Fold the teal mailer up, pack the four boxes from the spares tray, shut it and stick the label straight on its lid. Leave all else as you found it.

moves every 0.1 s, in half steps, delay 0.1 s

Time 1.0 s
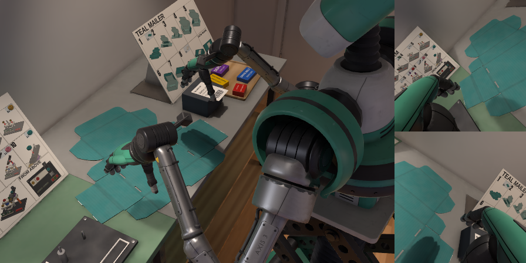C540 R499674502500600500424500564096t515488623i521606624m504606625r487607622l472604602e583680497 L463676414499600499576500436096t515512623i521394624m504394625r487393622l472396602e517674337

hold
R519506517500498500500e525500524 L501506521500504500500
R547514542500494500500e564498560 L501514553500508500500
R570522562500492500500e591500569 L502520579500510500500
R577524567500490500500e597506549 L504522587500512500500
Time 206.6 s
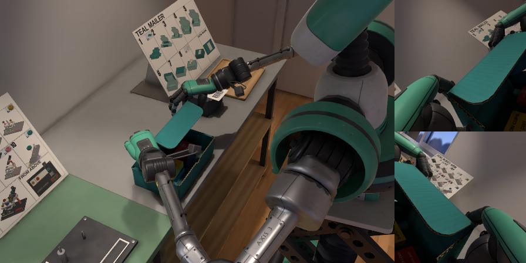C540 R487691495451586484415449487038t515520624i524575625m506573625r490540566l478539560e605659548 L464691450484586549540551424038t515480624i523426626m506427626r491460565l478461559e513659330

R512530494512500523500 L514528493512500523500i500502499
R507520496507500514500t501500501i500497500 L506520495
L501510497503500505500
Lt500499501
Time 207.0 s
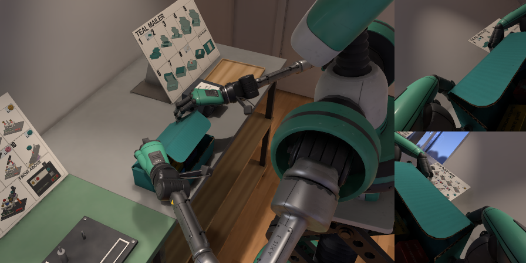C540 R489696493438578490424437482038t515520624i523574626m506573625r490540566l478539560e612667544 L467696449471578555531562428038t515480624i523427625m506427626r491460565l478461559e521665328

Rt501501500i501497499
hold
hold
Rt501501499 L498502501
hold
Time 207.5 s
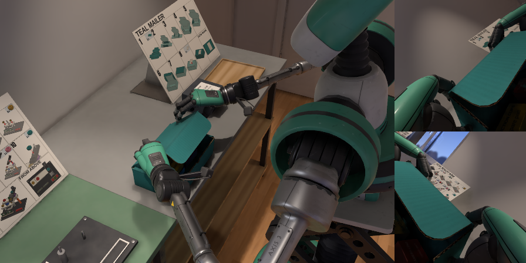C540 R489696493438578490424437482038t515520625i524573625m506573625r490540566l478539560e612668544 L467696449471578556530563428037t515479625i523427625m506427626r491460565l478461559e521665328

hold
Lt500501500
Li501502500
Rt500502500
Ri499498500
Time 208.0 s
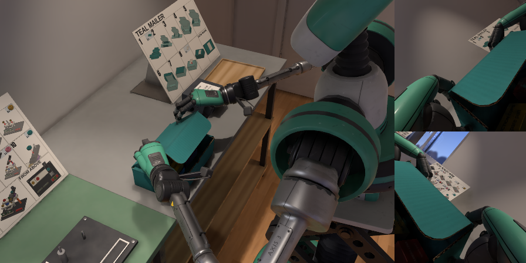C540 R489696493438578490424437482038t515520624i524573625m506573625r490540566l478539560e612668544 L466696449471578556531563428038t515480625i524427625m506427626r491460565l478461559e521665328

L500500500
hold
R501496506498500496500t501495500i500504500m500506500 L495494496497500495500t500505500i499496500m500495500
R502486517495500489500t501488500i500511500m500511500 L488486490494500488500t500512500i499488500m500489500
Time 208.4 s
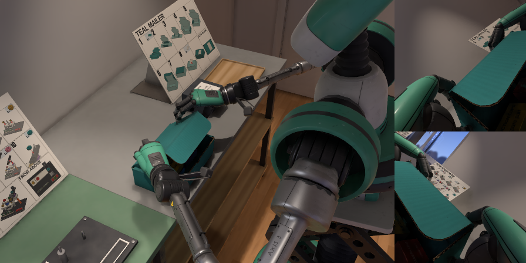C540 R489696493438578490424437482038t515520624i523573625m506573625r490540566l478539560e612668544 L466696449471578556531563428038t515480625i524427625m506427626r491460565l478461559e521665328

R503476523492500484500t500488500i500512500 L483476484492500484500i499487500
R505472527490500480500t499492500i499510500 L481474480491500482500t500507500i499489499
R506472535489500479500t499498500 L476474474487500480500
R507472550490500476500i500502500 L464472464486500478500i500501500
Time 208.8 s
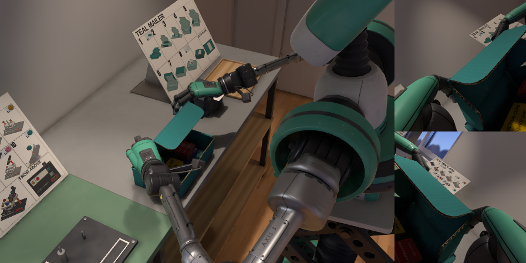C540 R490692498447584485417446486062t515509624i523587625m506584625r490540566l478539560e611659548 L463692445480584551538554425062t515491625i523412625m506416626r491460565l478461559e515655326

R508470561489500474500i501498500 L456468457487498475500i501504501
R506462555486504473500i501496500 L459468451486496476500
R500450527487514466500 L472472436476486479500
R494442496491522455500e449470506 L483476419467476483500i500501500
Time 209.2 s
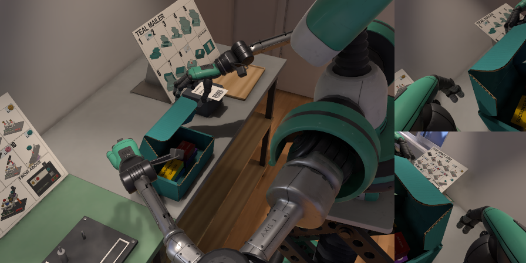C540 R492686509463591479408461491060t515509624i524586625m506584625r490540566l478539560e611646552 L456686436494591541547539421061t515491625i524415626m506416626r491460565l478461559e512644325

R489436479493526452500 L490480409460468487500
R486434476496526453500 L491482408459468490500
R486436476496528453500 L492486410458468488500
R483442471497528454500 L491486421461470490500
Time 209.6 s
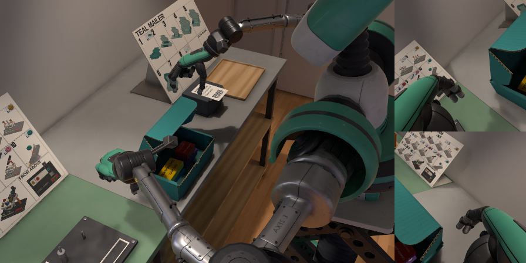C540 R491673505491597479401493510060t515509624i524585625m506584625r490540566l478539560e598640552 L454683416497599514567513427060t515491625i524416626m506416626r491460565l478461559e517634321

R476460449502526461500 L494490454477482494500
R466478425506524468500e380466453
R456494405511522472500e376466437
R451502395515520477500e376470419
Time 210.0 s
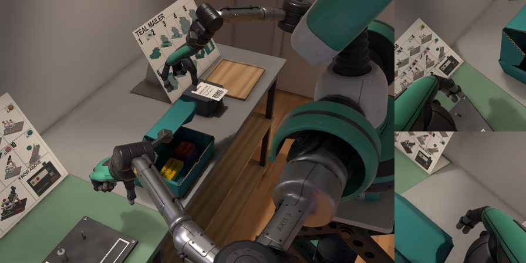C540 R486666493513597480406519528060t515509624i524585625m506584625r490540566l478539560e575634546 L453681407500600500575500434060t515491625i524416626m506416626r491460565l478461559e518632320

R451508390516520478500e381474403
R458506405513518482500e403478406
R478504444508510489500 L502500499
hold
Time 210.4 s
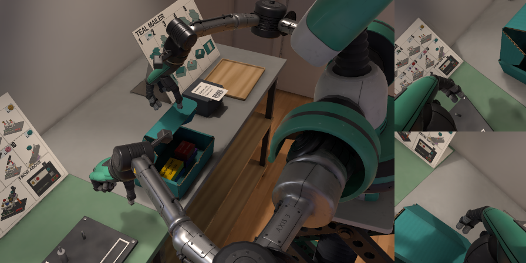C540 R478667473526596487414529542060t515509624i524585625m506584625r490540566l478539560e552628528 L453682407500600500575500434060t515491625i524416626m506416626r491460565l478461559e518632320

R501498502
hold
hold
hold
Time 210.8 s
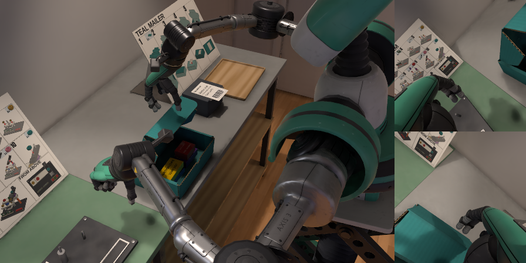C540 R478667473526596487414529543060t515509624i524585625m506584625r490540566l478539560e550628525 L453681407500600500575500434060t515491625i524416626m506416626r491460565l478461559e518632320

R498500496
hold
R499500498
hold
hold
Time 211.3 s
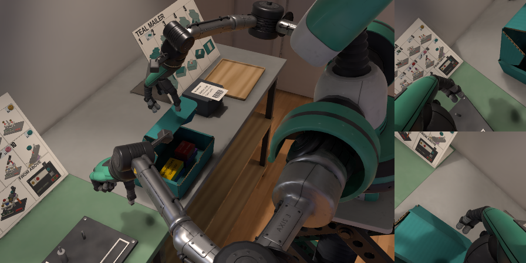C540 R477667472526596487414529543060t515509624i524585625m506584625r490540566l478539560e549628525 L453681407500600500575500434060t515491625i524416626m506416626r491460565l478461559e518632320

hold
R500498500t500499500i500502500m500501500
Rt500493501i499508501m500505501r500499505l501500502
Rt500486501i498514501m499512501r499505532l502496516
Rt500482499i497514500m498518500r496535554l499515541
Rt500485498i498512498m498517499r496560549l493547545
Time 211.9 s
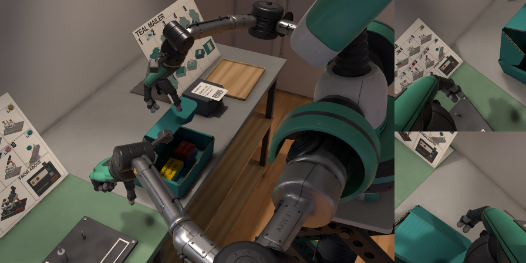C540 R477667472526596487414529543073t515503626i523593627m506589626r490538574l479537564e549628525 L453681407500600500575500433060t515491625i524416626m506416626r491460565l478461559e518632320

Ri499507498r498558525l492562528
Rr501537503l494548505
Rr501516498l498526493
Rt500504502i500499501m500499500r501503499l500505498
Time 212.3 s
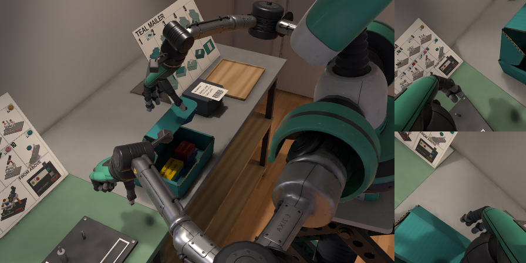C540 R477667472526596487414529543096t515488623i521605625m504606625r487600623l472594608e549628525 L453681407500600500575500433060t515491625i524416626m506416626r491460565l478461559e518632320

R512512494t500507501i500495501m500495500r500497499
R529532487i500495501
R540544482i500495501m500495500r500496500
R542546481t500501501i500499500m499500500r500498500
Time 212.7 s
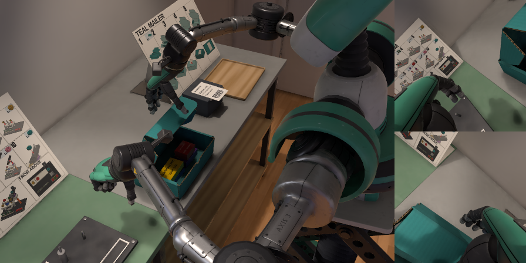C540 R480670471526596487414529543093t515493624i521601625m504602625r487601621l472599605e550629526 L453681407500600500575500434060t515491625i524416626m506416626r491460565l478461559e518632320

R533546485t500510503i500494501m500498500
R524548490t500511502i500493501m500498500r500496500l500498501
R518542491504498507500t500504501i500496501m500499500
R521540489510498515500e510508511
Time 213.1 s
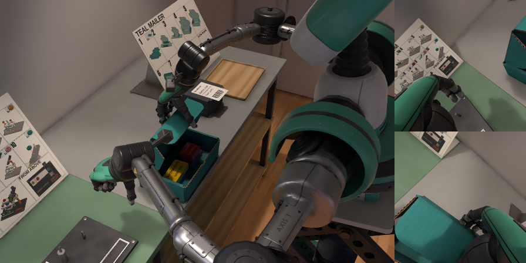C540 R486679468525596487414528543084t515500626i521599626m504600625r487598622l472598606e552634529 L453681407500600500575500434060t515491625i524416626m506416626r491460565l478461559e518632320

R525542487513500520500i500495501m500499500r500499500
R524538490512500523500
R518528491508500516500i500496501
R509516495l500499500
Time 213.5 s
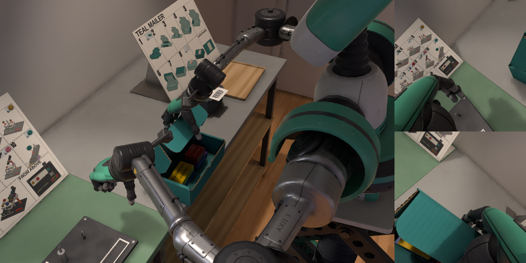C540 R490687467511599495411512544085t515499626i521599626m504600625r487597621l472597606e554636530 L453681407500600500575500434060t515491625i524416626m506416626r491460565l478461559e518632320

R502508499500500500500
R502506499
hold
hold
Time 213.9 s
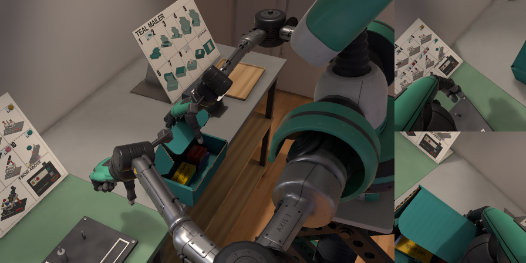C540 R491688466507600497411508544085t515499626i521599626m504600625r487597621l472596606e554637531 L453681407500600500575500433060t515491625i524416626m506416626r491460565l478461559e518632320

R500510500504500507500
R496518502511500521500
R495522503515500530500
R493520504516500532500t501503500r500498500
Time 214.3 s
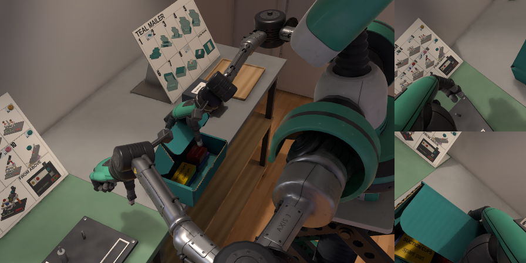C540 R490690466497600502410497544084t515499626i521597626m504600625r487597621l472596606e554638531 L453681407500600500575500434060t515491625i524416626m506416626r491460565l478461559e518632320

R496516502515500530500t501504500e495500496
R500514500513500525500t500504500i500498500m500499500r500498500e495502494
R505518497511500521500t500504500i500497500m500498500r500498500e494506492
R509524495510500520500l501498501e495518491
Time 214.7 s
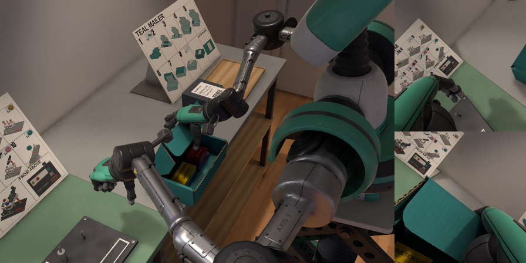C540 R488693467478597511413475542079t515502626i521594627m504599625r487595621l472596606e554638530 L453681407500600500575500434060t515491625i524416626m506416626r491460565l478461559e518632320

R509522495505500515500t500500499r500498500e496514493
Rm500499501
Rt500500499m500498501r500498500l501497502
Rt500502500i500499499
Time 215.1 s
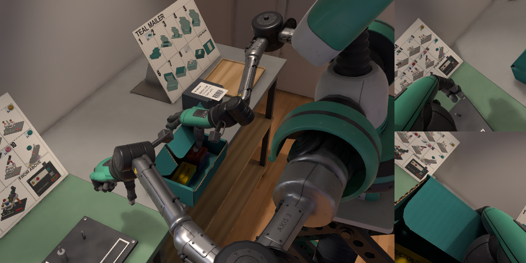C540 R489693467471594515415467540077t515503625i521592627m504598626r488593621l472596606e553639529 L453681407500600500575500433060t515491625i524416626m506416626r491460565l478461559e518632320

Ri500498499m500498499r500498500l501496502
Rt500504500m500498499l500499500
Rt500506500i500497500m500497499r500498500l500499500
Rt500508500i500496500m500496500l500497501
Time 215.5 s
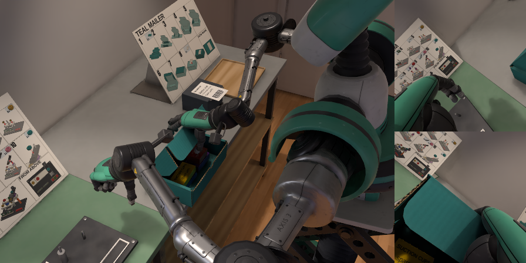C540 R490695466471595515414468540073t516504625i521591626m504595625r488591621l472593608e553640529 L453681407500600500575500434060t515491625i524416626m506416626r491460565l478461559e518632320

Rt499508500i500493500m500495500r500498500l501495502
R499506503502502504500t499509500i500491500m500495500r500498500l501494502
R503510501503502505500t499510500i500490500m500495500r500498500l501497501
R504512500502502508500t500512499i500489500m500495500r500498500l500501500
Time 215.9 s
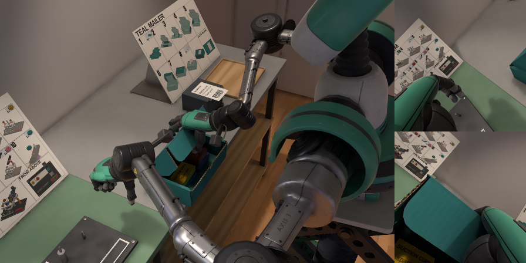C540 R489696466469594516416465541065t516509625i521589625m504590625r488589621l473588610e553640528 L453681407500600500575500434060t515491625i524416626m506416626r491460565l478461559e518632320

R506516499503500510500t500512499i500487500m500495500r500497500l500501500
R506518499t500513499i500485500m500493500
R506518499498502496500t500512499i500483499m500492500r500497500
R506518499495502491500t500512499i500482499m500491500
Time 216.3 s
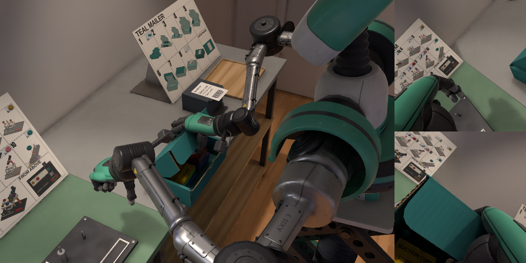C540 R490697466463591518418459540056t516517624i521588626m504588625r488587621l473589609e552642527 L453681407500600500575500434060t515491625i524416626m506416626r491460565l478461559e518632320

R498500501500500500500t500511498i499481498m500491499r500497500
Ri499481498m500491499r500496500l500501500
R498498501t500513498i499480498m500489499r500497500
Rt500513498i500482498m500491499r500497500
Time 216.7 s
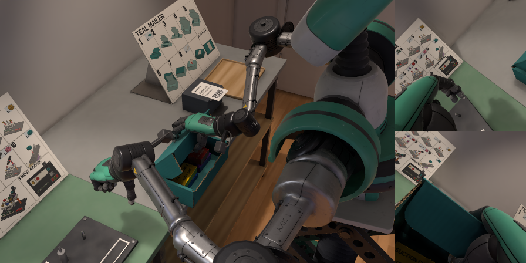C540 R490697466462591519419458540040t516524623i521579625m504580624r488584621l473588609e552642527 L453681407500600500575500433060t515491625i524416626m506416626r491460565l478461559e518632320

Rt501514497i500482497m500491499r500497500
Rt501514497i500482497m500492499r500497500
Rt501512497i499485498r500497500
Rt500504499i499490499m500496500
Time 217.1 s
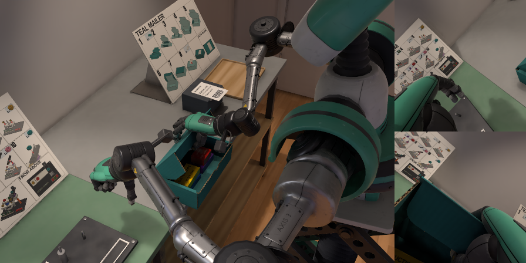C540 R490696466462590519419457540022t516534622i521570624m504572624r488580621l473588609e552642527 L453681407500600500575500434060t515491625i524416626m506416626r491460565l478461559e518632320

Rt500497501i500494499m500499500
Rt499493502i500496500m500500501r500499500l500502499
Rt499493502i500497500
Rt500495501i500498500m500501500
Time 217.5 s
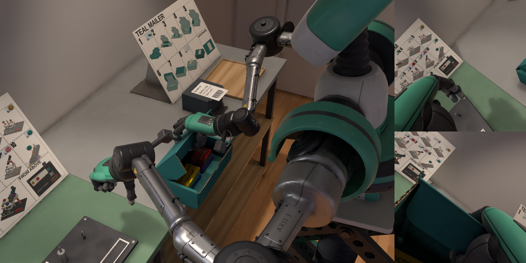C540 R490696466462591518419458540027t515529623i521571625m504572624r488578621l473588610e552642527 L453681407500600500575500434060t515491625i524416626m506416626r491460565l478461559e518632320

Rt500496501i500498500m500501500
Ri500498500
Rt500499500i500498500
Rm500501501
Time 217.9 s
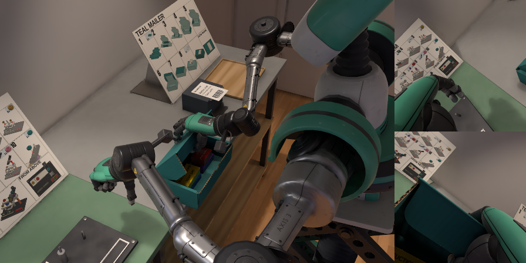C540 R490697466463591518418458540035t515523624i521572626m504573625r488578621l473587610e552642527 L453681407500600500575500434060t515491625i524416626m506416626r491460565l478461559e518632320

Rt501500500i500498500
hold
hold
Rt500501500
